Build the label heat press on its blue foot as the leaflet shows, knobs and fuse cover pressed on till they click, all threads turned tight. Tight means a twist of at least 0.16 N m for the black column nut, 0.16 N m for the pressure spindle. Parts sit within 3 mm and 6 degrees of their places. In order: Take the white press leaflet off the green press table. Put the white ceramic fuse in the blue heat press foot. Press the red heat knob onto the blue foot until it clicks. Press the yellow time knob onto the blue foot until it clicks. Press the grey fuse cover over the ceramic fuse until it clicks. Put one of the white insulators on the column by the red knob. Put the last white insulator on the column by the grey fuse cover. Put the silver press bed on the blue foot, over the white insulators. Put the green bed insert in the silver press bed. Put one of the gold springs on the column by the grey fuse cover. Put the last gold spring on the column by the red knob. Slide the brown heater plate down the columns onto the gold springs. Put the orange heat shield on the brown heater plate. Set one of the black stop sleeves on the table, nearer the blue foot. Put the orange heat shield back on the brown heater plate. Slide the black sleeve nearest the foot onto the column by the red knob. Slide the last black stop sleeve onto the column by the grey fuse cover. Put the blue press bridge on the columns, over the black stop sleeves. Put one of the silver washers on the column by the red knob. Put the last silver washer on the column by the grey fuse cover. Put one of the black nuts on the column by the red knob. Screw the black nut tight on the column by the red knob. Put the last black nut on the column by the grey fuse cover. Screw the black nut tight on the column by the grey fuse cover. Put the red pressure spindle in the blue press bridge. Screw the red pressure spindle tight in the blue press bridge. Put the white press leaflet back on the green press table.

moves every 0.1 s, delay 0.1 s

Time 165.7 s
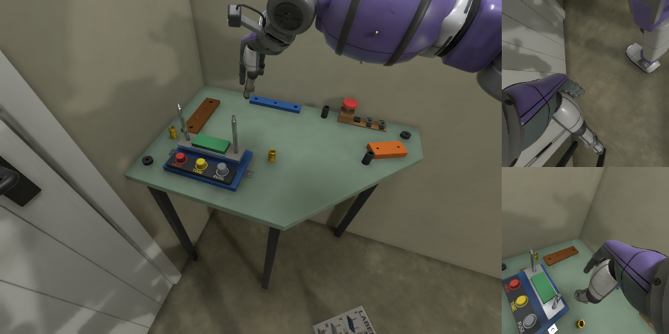C550 R501573366477597494475500597023t515520624i515573625m506543574r490540566e583530306 L428727178500576436527438426096t515512623i521394624m504394625r487393622e444602183 E484550

R535538504497484507500t500502500i500498500m500501500r500500499e527517484
R532543504497485507500t499496501i499505501m500500501r500500501
R530545503497485506500i499509502r500500502
R527546503497485505500
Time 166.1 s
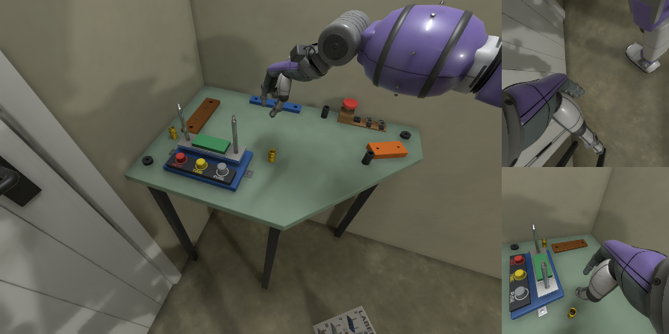C550 R514590367470594484453500588021t515522625i515572625m506544574r490540566e592539300 L428727178500576436527438426096t515512623i521394624m504394625r487393622e444602183 E484550

R523545503497486505500t500498500
R518542502498487505500
R514534502498490503500
R509523501498493502500
